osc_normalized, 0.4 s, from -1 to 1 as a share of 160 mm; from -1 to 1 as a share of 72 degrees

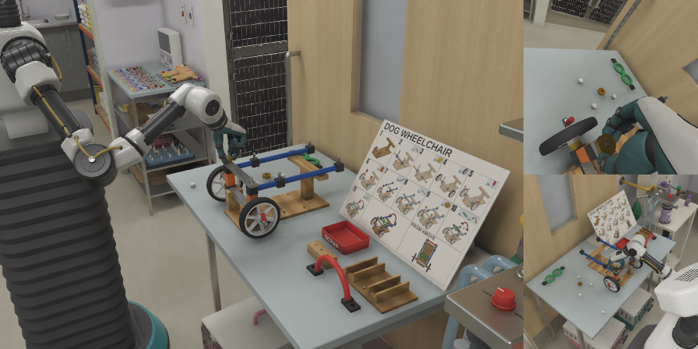R 480 -359 169, -1 0 -100, 85 53 -1, 21, tips 14 29 124, 24 66 125, 6 65 124, -10 40 62, -21 39 56. Base. Camera 0 -1630 734, 38 82 -42, 90 -44 -5

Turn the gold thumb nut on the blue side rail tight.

[-0.001, 0.002, 0.000, 0.004, 0.002, -0.597, 0.87, 0.004, 0.006, 0.000, 0.000, 0.000, 0.000, 0.000, 0.000, 0.000, 0.001, -0.001, -0.016, -0.004, 0.000, -0.009, 0.000, 0.000, 0.000]
